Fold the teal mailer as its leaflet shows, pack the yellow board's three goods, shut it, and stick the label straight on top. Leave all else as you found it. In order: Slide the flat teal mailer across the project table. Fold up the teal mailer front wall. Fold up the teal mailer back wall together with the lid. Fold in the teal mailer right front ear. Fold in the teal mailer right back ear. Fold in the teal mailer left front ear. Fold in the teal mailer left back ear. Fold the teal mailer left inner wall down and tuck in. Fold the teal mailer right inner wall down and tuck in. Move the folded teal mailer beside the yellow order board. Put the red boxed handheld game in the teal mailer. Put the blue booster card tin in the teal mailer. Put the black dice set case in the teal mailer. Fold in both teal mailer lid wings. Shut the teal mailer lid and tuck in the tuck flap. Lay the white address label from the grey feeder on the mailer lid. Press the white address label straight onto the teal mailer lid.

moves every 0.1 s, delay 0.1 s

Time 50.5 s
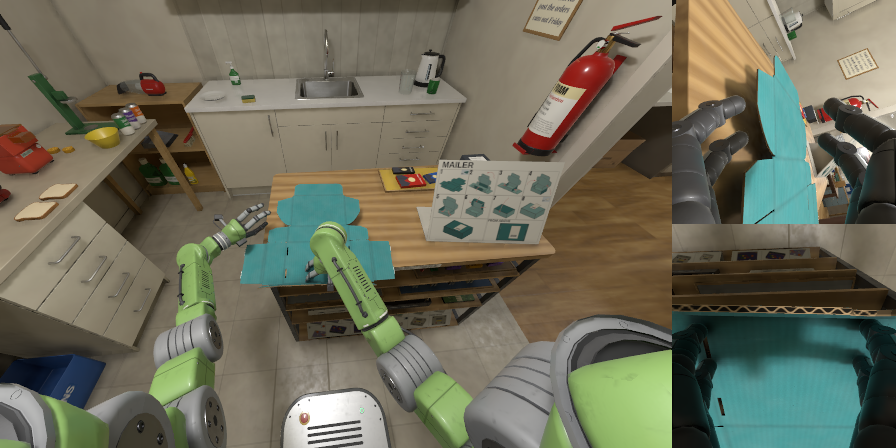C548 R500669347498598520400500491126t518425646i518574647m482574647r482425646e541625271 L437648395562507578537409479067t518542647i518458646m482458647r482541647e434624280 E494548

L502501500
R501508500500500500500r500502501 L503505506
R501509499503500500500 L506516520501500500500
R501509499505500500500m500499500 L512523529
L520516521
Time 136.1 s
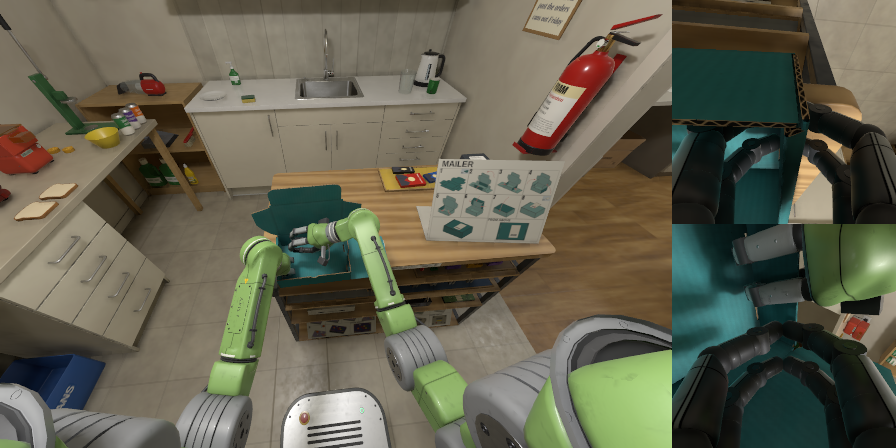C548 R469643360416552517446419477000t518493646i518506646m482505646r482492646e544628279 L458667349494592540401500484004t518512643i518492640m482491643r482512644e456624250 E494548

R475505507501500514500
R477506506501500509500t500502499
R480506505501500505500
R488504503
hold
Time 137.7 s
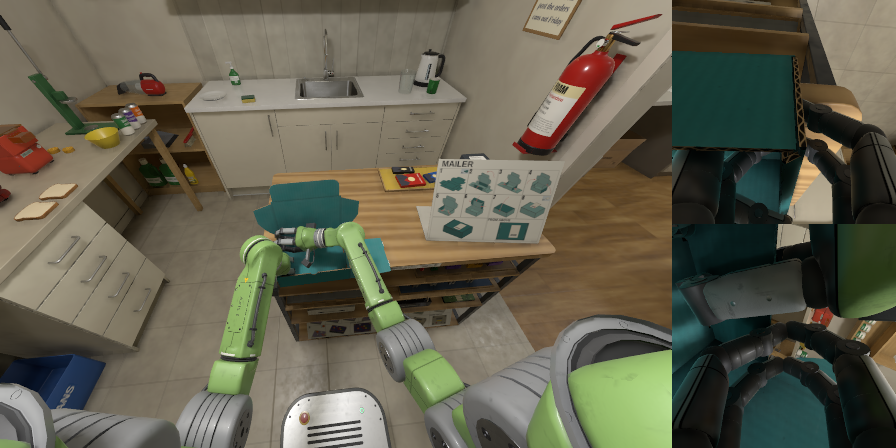C548 R457648364408535517462411475000t518497643i518507646m482504645r482493645e541631282 L458667350494592539401500484004t519512643i518492640m482491643r482512645e456623250 E494548

R499510499
Rt501499500i500491496m500493496r500507496
Rt501502498i500484491m500486492r500514492
Ri500483491m500486492r500514492
Ri500484492m500487493r500513493
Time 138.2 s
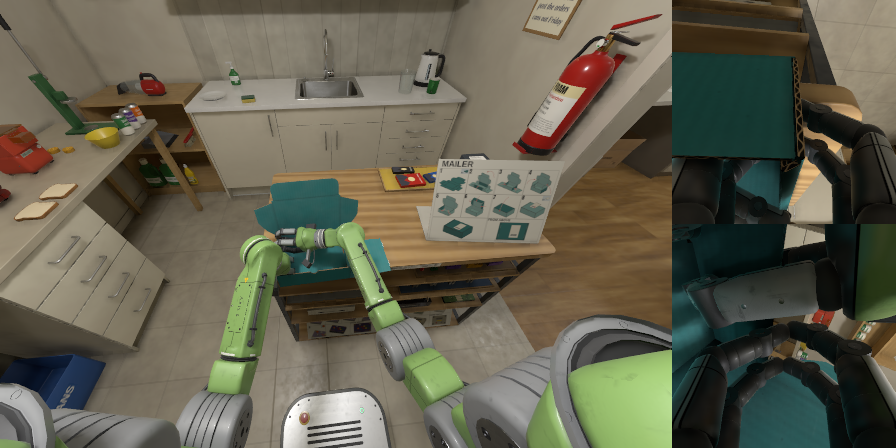C548 R457649364408535516462411476000t518498641i518508646m482505644r482493644e541630282 L458666350494592539401500484004t519512643i518492640m482491643r482512645e456623250 E494548

Rt500498501i500489495m500491496r500509496
Rt500491503i500499500m500501500r500499500
Rt501487504i500504502m500504502r500496502
Rt501487505m500504502r500496502
Rt501486505
Rt501488506i500499501m500501501r500500501
Rt501489506i500498500m500499501
Rt501487506i500496499m500501500r500503500
Rt501485506i500496499m500502500r500504500
Rt501486506r500504500
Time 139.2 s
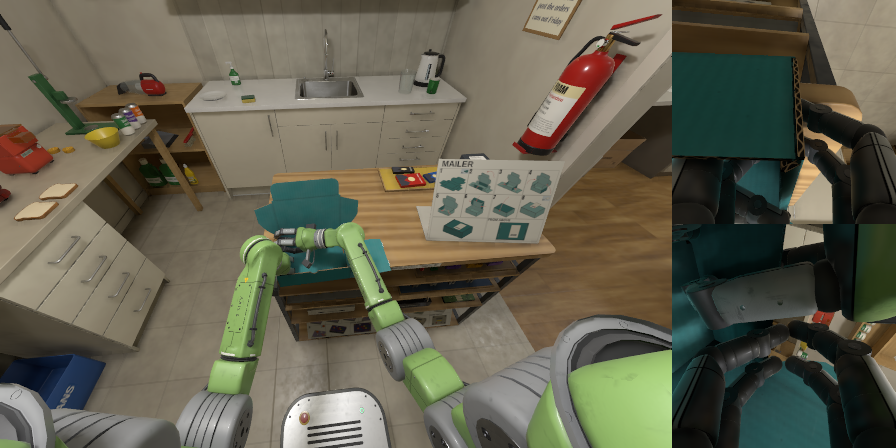C548 R457649364408535516462411476000t518497641i518510647m482509647r482492647e541630282 L458666350494592539401500484004t519512643i518492640m482491643r482512645e456623250 E494548

Rt501489505i500497498m500497499r500502499
Rt501494503i500490495m500489495r500508495
R499508499t501501500i500479488m500478489r500519489
R498509498t501511493i500466476m500466477r500532477
R497509498t501517488i500459465m500459466r500539467
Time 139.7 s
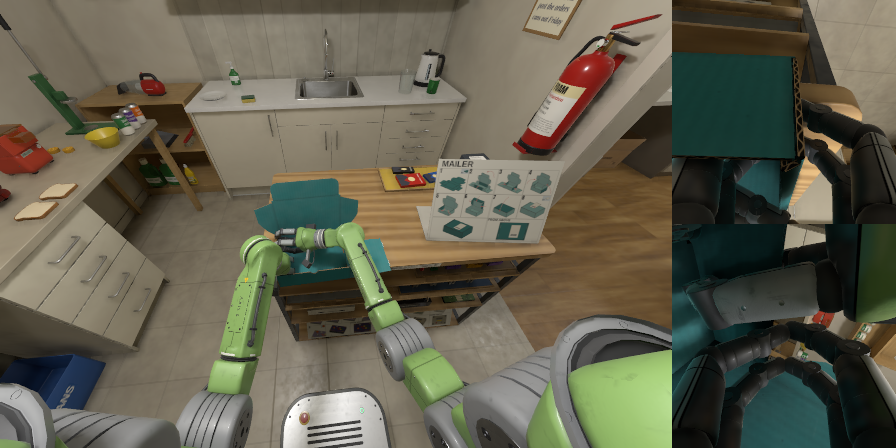C548 R456649364408535516462411476000t518499639i518507646m482505645r482495645e541631282 L458666350494592539401500484004t519512643i518492640m482491643r482513645e456623250 E494548

R496510498t501512492i500464472m500465473r500534473
R496511498t500504497i500472481m500473481r500526482
R497512498t500498501i500480489m500482489r500517490
R497513498t501491504i500490495m500491495r500508495
Rt501496502i500480489m500483489r500517489
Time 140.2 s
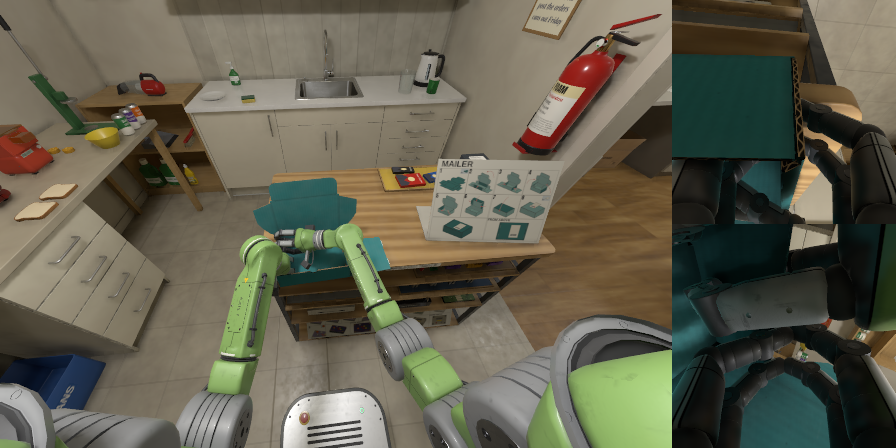C548 R455650364408535516462411476000t518501637i518508646m482505644r482494644e541631283 L458667350494592539401500484004t519513643i518492640m482492643r482513645e456624250 E494548

Rt501506495i500466474m500469475r500531475
Rt501510492i500461467m500464468r500535469
Ri500462468m500466469r500534470
Rt501508494i500464471m500468472r500532473
Rt501502498i500471480m500476481r500524482
Rt500497501i500479487m500483489r500516489
Rt500491505i500487495m500491496r500508496
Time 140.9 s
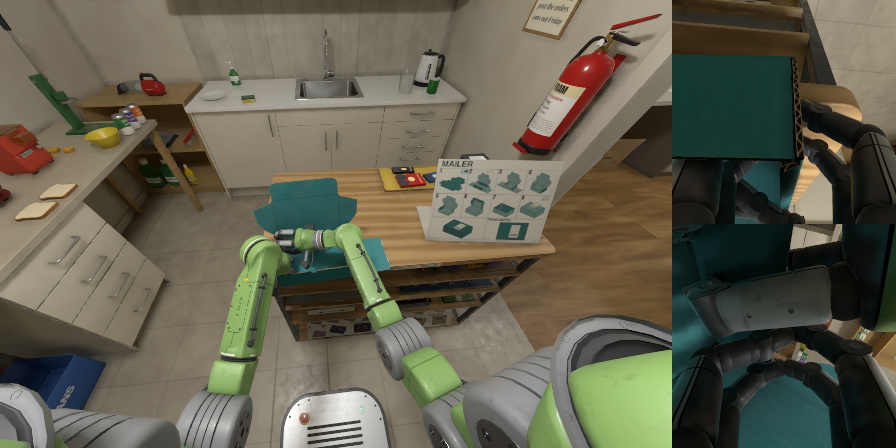C548 R455650364408535516462411476000t518500634i518507644m482505641r482495641e541631283 L458666350494592539401500484004t518512643i518492640m482492643r482513645e456624250 E494548

Rt500498501i500477486m500481488r500519488
Rt501508494i500464470m500468473r500532473
hold
Rm500469474r500531475
Rt501504498i500468476m500473479r500527480
Rt500498502i500475484m500480487r500520488
Rt500493505i500483491m500487493r500513494
Rt500490507i500489496m500493498r500507498
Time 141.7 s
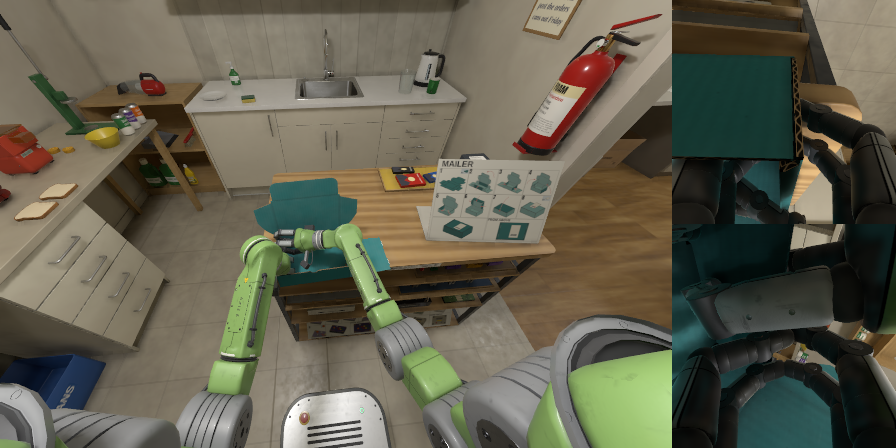C548 R455650364408535516462411476000t518500633i518507644m482505641r482495641e541631283 L458666350494592539401500484004t518512643i518492640m482492643r482513645e456624250 E494548

Rt501500501i500474482m500477485r500522485
Rt501508495i500464470m500468473r500532473
Rr500532474
Rt500506496i500465472m500470475r500530476
Rt500501501i500472480m500476484r500524484
Rt500494506i500479488m500483491r500516491
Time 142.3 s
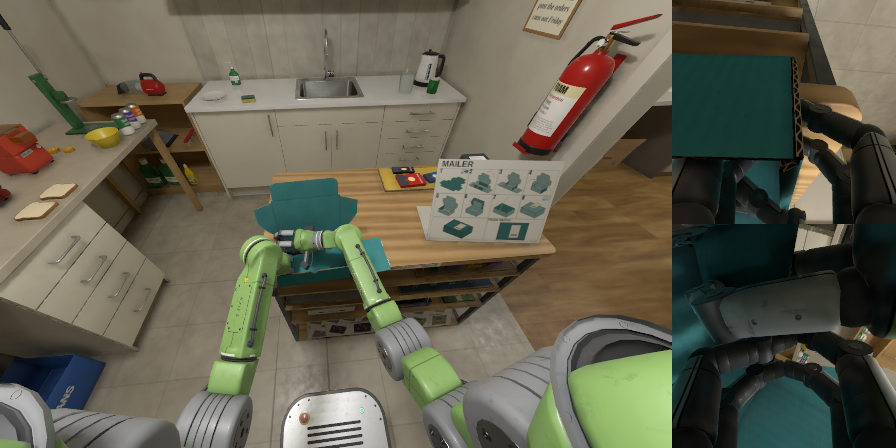C548 R455651364408535516462411476000t518503630i518507643m482504640r482495639e541631282 L458666350494592539401500484004t518512643i518492640m482492643r482513645e456623250 E494548

Rt501499505i500472482m500476485r500523486 Lt500494498i500506500m500508496r500487494
Rt501507501i500462470m500466475r500534476 L499510500t500484493i500519492m500521487r500474485
Rt501508500i500460469m500465474r500535475 L499508500t500475486i500530482m500532476r500462473
Rt500508500i500459468m500464474r500535475 Li500531482m500532477
Rt500507501i500458467r500536475 L500507500
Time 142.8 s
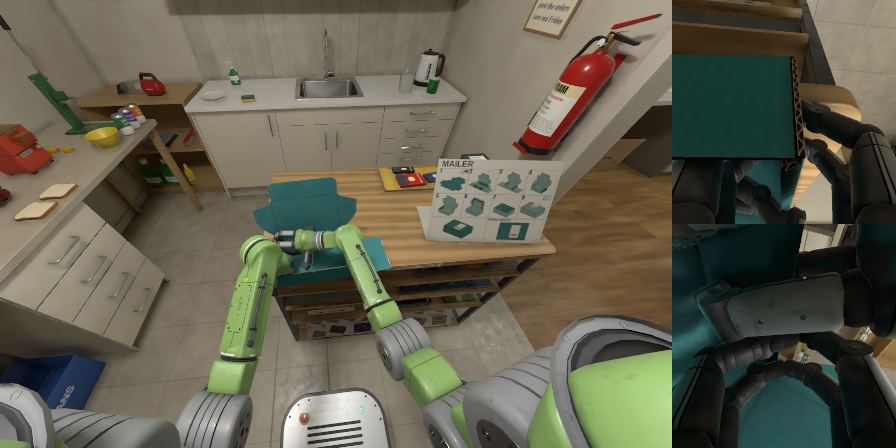C548 R455651364408535516462411476000t518505631i518509645m482505641r482496641e541631282 L458666349494592539401500484003t519511643i518493639m482493642r482512644e456623250 E494548

Ri500457466m500463473r500536474
R500500500500500500500t500507500i500456465m500462472r500536474 L500500500500500500500
Ri500455464m500461471r500537473
Rt500507499
Rt500508498i500454463m500461470r500538472
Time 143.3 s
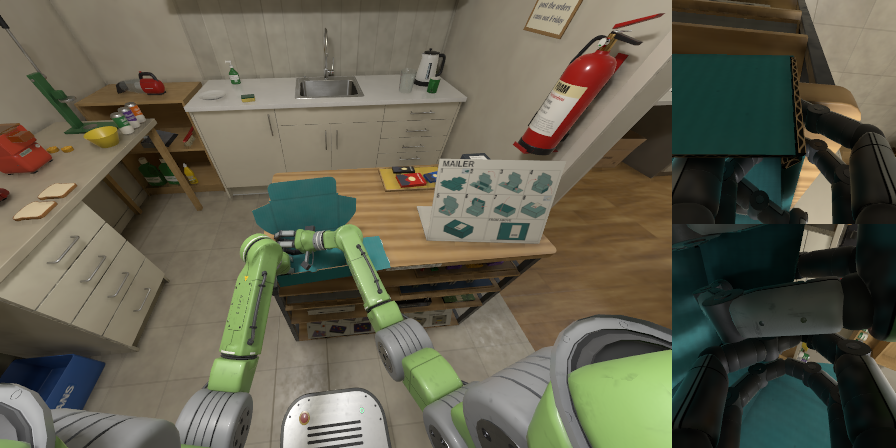C548 R456651363408535516462411476000t518506633i518509647m482505643r482496642e541631281 L458666349494592537401500484002t519511643i518493640m482493642r482512644e456623250 E494548

Rm500460470
Ri500454462r500538471e500495500 Le500496496
R500503497t500509497m500459469 L500502499503501500500
R500504496501500499500i500453461r500539470 L501503499504502501500
R500505496m500459468
